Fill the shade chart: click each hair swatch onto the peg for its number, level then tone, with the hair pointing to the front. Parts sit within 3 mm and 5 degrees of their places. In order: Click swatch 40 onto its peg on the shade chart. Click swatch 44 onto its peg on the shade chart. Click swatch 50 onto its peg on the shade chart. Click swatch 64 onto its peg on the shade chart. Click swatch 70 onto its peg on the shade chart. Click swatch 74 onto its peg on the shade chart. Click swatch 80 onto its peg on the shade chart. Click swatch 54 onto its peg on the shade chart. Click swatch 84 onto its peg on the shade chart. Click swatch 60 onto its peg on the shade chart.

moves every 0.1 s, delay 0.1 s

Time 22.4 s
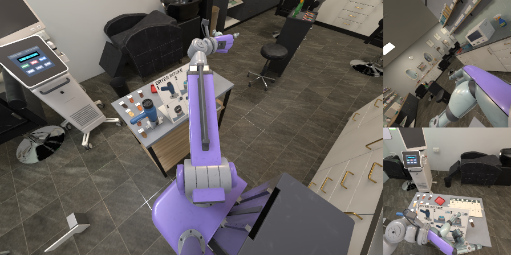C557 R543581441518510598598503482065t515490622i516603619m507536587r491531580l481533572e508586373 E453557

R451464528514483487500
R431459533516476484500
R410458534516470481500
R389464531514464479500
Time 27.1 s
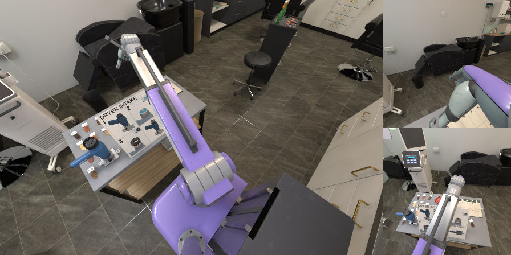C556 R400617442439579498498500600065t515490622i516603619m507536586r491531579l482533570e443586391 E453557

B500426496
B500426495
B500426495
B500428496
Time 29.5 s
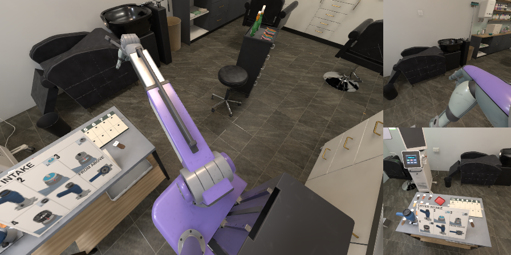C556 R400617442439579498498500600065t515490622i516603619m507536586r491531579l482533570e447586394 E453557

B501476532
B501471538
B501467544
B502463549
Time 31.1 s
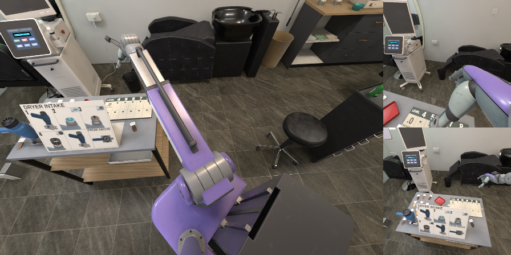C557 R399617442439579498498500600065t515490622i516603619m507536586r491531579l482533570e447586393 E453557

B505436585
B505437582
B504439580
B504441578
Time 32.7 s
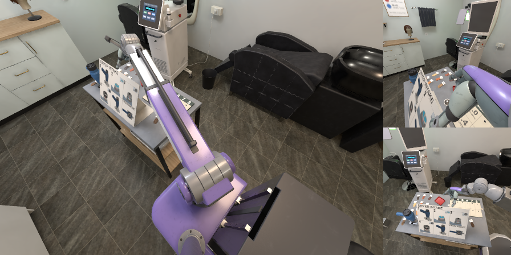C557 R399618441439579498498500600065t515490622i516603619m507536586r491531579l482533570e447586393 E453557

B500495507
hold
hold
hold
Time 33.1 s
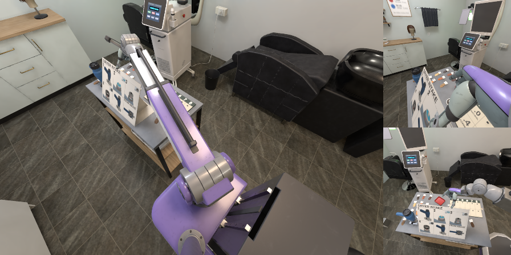C557 R400617441439579498498500600065t515490622i516603619m507536586r491531579l482533570e446586393 E453557

hold
B500499500
B500495500
B500488500
B500480500
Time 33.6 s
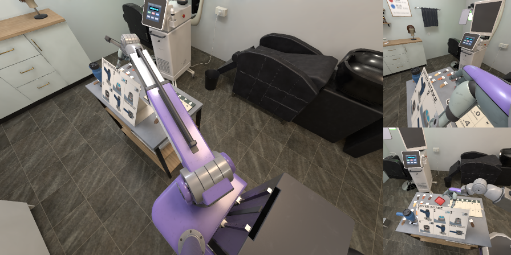C556 R400617442439579498498500600065t515490622i516603619m507536586r491531579l482533570e446586393 E453557

B501471500
B501463501
B501457501
B500450500
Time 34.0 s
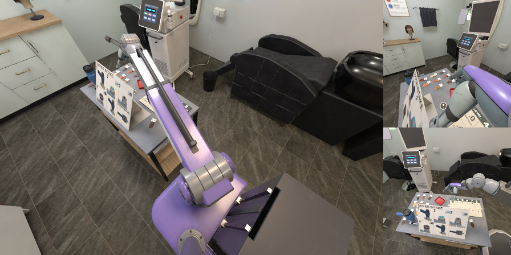C557 R400617442439579498498500600065t515490622i516603619m507536586r491531579l482533570e445586392 E453557

B501444500
B501439501
B501435501
B501433501
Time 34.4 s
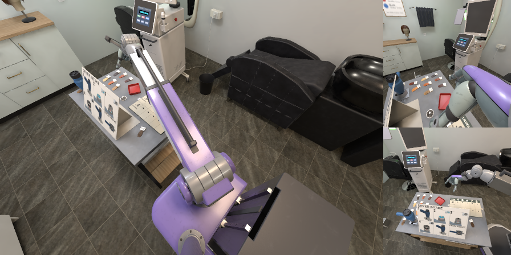C557 R400618442439579498498500600065t515490622i516603619m507536586r491531579l482533570e444586391 E453557

B501430501
B501429500
B501428500
B501429501
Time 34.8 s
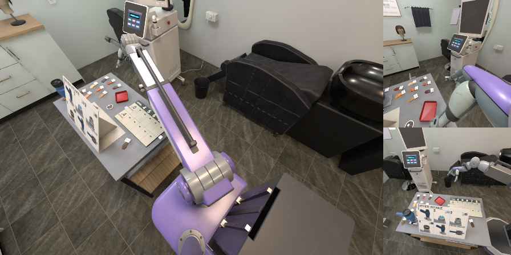C557 R400617442439579498498500600065t515490622i516603619m507536586r491531579l482533570e444586390 E453557

B501432501
B501435501
B501439500
B501443500
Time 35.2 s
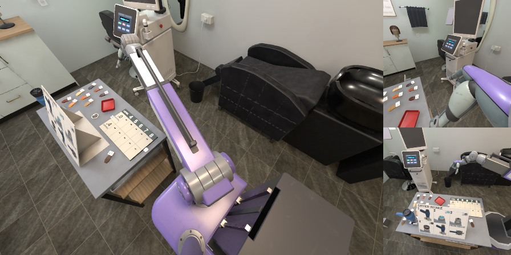C557 R399617441439579498498500600065t515490622i516603619m507536586r491531579l482533570e444586391 E453557

B501449501
B501455501
B500462500
B500470500
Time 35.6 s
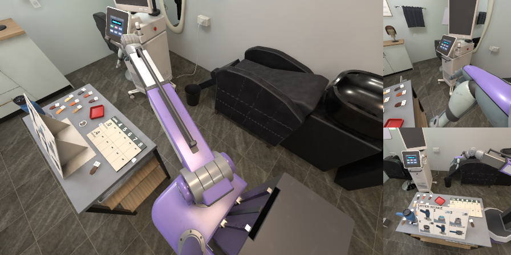C557 R399618441439579498498500600065t515490622i516603619m507536586r491531579l482533570e445586392 E453557

B500477500
B500486500
B500494501
B500495506
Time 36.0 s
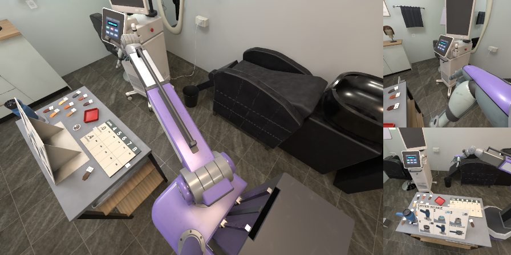C557 R399618441439579498498500600065t515490622i516603619m507536586r491531579l482533570e446586393 E453557

B500488516
B501479528
B501471539
B502464549
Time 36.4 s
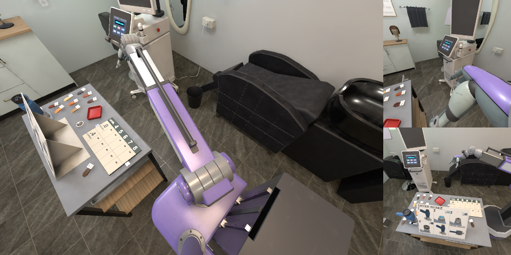C556 R400617442439579498498500600065t515490622i516603619m507536586r491531579l482533570e447586394 E453557

B502456559
B503450566
B503447571
B504444576
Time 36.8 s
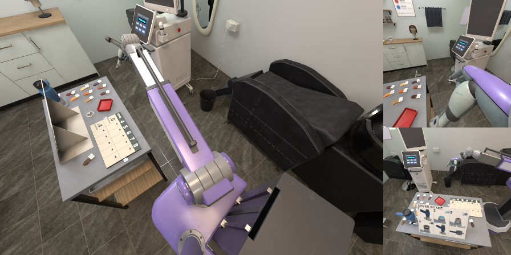C556 R400617442439579498498500600065t515490622i516603619m507536586r491531579l482533570e448586394 E453557

B504442578
B504440579
B504441578
B504445574
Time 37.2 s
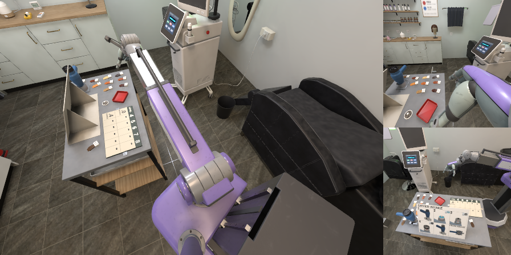C557 R399617442439579498498500600065t515490622i516603619m507536586r491531579l482533570e447586393 E453557

B504449569
B503454563
B502459555
B501467544
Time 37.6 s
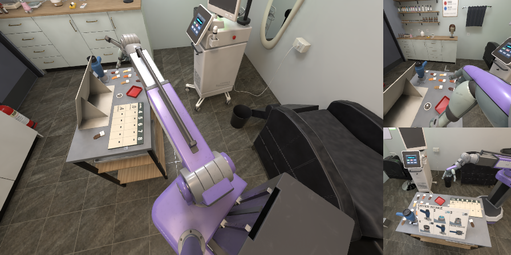C557 R399618441439579498498500600065t515490622i516603619m507536586r491531579l482533570e447586393 E453557

B501475534
B500484522
B500492511
B501495504
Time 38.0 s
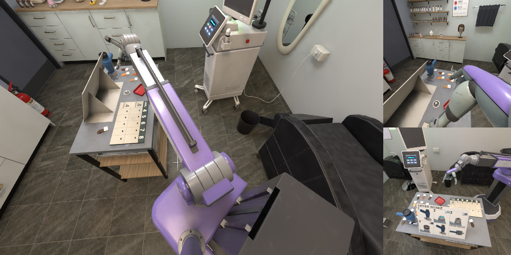C557 R399618441439579498498500600065t515490622i516603619m507536586r491531579l482533570e446586393 E453557

B501491501
B502484502
B503477504
B505470506
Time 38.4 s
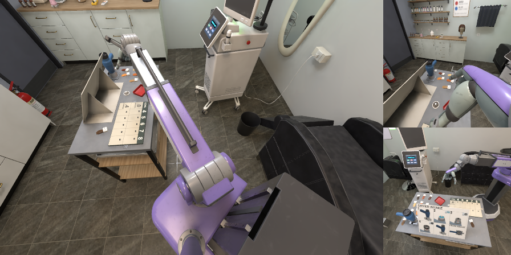C556 R400617442439579498498500600065t515490622i516603619m507536586r491531579l482533570e446586393 E453557

B506462508
B506456509
B507451510
B508445512
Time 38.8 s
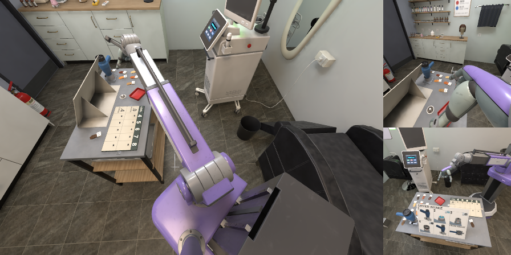C557 R400617442439579498498500600065t515490622i516603619m507536586r491531579l482533570e445586392 E453557

B509440513
B510436514
B510434514
B510431514
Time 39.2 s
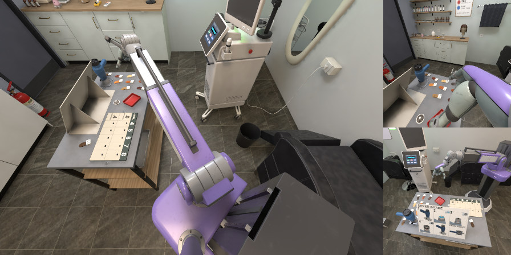C557 R399617441439579498498500600065t515490622i516603619m507536586r491531579l482533570e445586391 E453557

B511428515
B511427516
B511429515
B511429515
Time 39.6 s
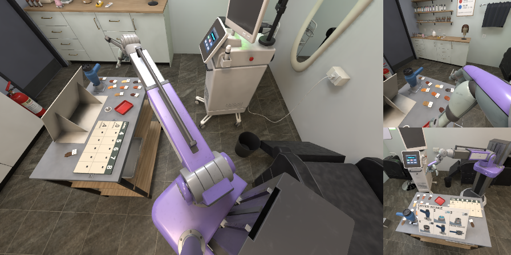C557 R400617441439579498498500600065t515490622i516603619m507536586r491531579l482533570e445586390 E453557

B511430515
B510432514
B510435514
B509440513
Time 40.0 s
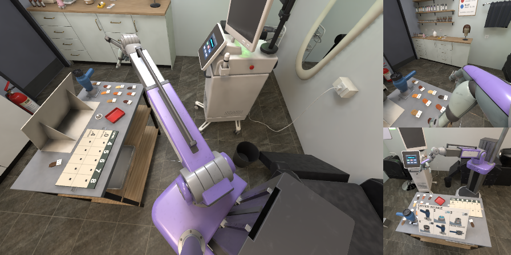C557 R399618441439579498498500600065t515490622i516603619m507536586r491531579l482533570e444586390 E453557

B508443512
B507449510
B507455509
B506461508
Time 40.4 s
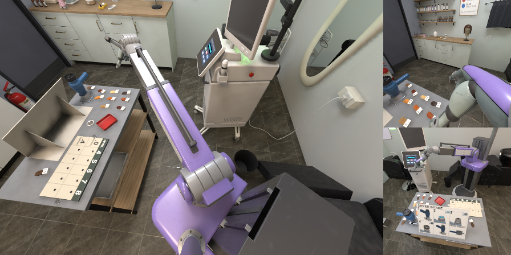C557 R399618441439579498498500600065t515490622i516603619m507536586r491531579l482533570e445586391 E453557

B505467507
B504474506
B503481504
B501489502
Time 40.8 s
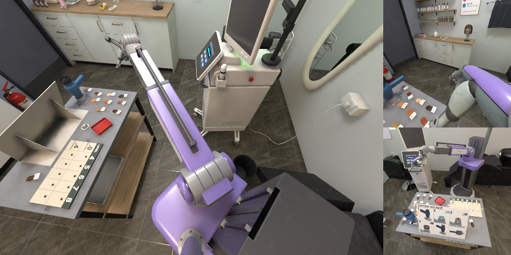C557 R399618441439579498498500600065t515490622i516603619m507536586r491531579l482533570e446586392 E453557

hold
hold
hold
hold
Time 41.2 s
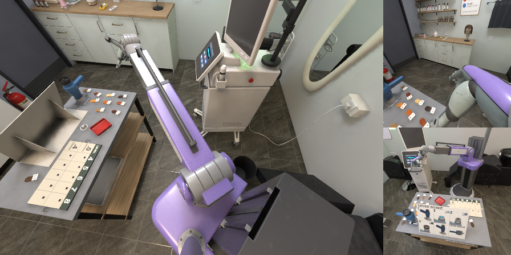C557 R400617442439579498498500600065t515490622i516603619m507536586r491531579l482533570e446586394 E453557

hold
E510499
E533497
E566493
E599490
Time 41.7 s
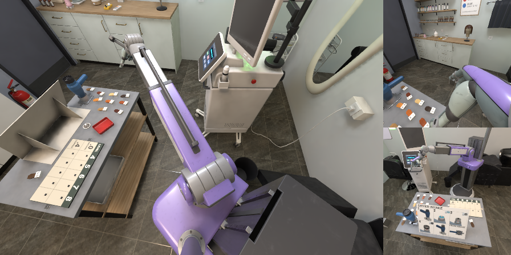C556 R408618445439579501502500600065t515490622i516603619m507536586r491531579l482533570e453586395 E455557

E626487
E642486
E647485
E640486
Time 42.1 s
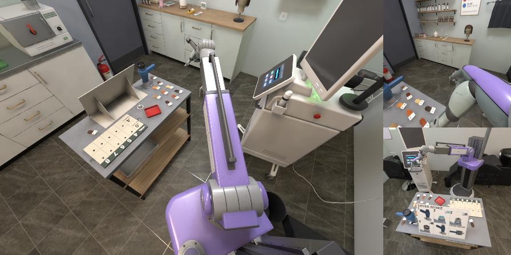C554 R518618463446579529548500588065t515490622i516603619m507536586r491531579l482533570e534587398 E483554

E622487
E593490
E557494
hold
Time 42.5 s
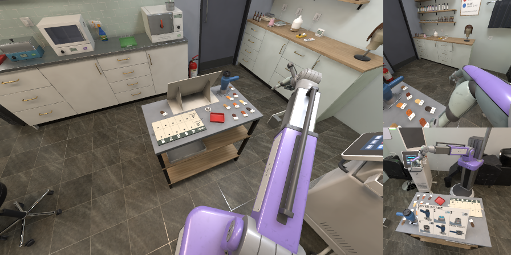C550 R637620419469579553587500550065t515490622i516603619m507536586r491531579l482533570e617588355 E514551

hold
hold
hold
hold
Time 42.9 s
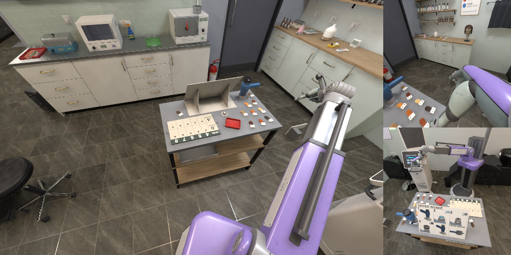C550 R654620405475579556591500541065t515490622i516603619m507536586r491531579l482533570e628588343 E520550

hold
R500509503t500502500i500499500
R500521507t500505500i500496501
R500536513t500508500i499493502
R500547516500499500500t500510500i499491503
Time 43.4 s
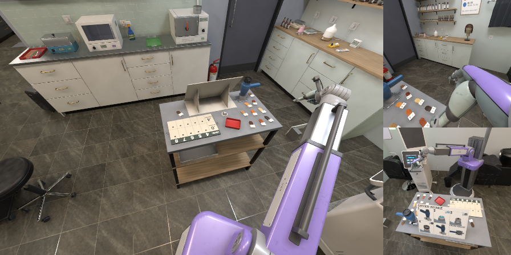C550 R654625407475579556591500541060t515493622i516601619m507536586r491531579l482533570e628591344 E520550

R500554518t500511500
R500555518500499500500t500511500i500494502
R500555519501499500500t500511500i500493501
R500555519t500509500i500491501
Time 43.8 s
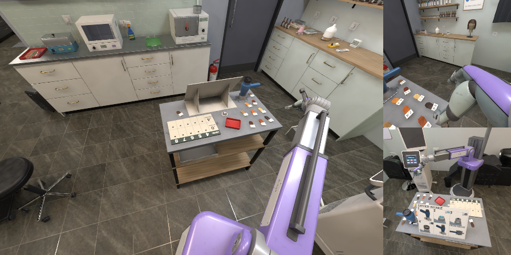C550 R654647414474579555591501543043t515506622i515592622m507536586r491531579l482533570e629608351 E520550

R500556518500499500500t500507500i500489501
R500554518500499500500t500505500i500491501
R500554518500499500500t500504500i500493500
R500552517t500499500i500499500
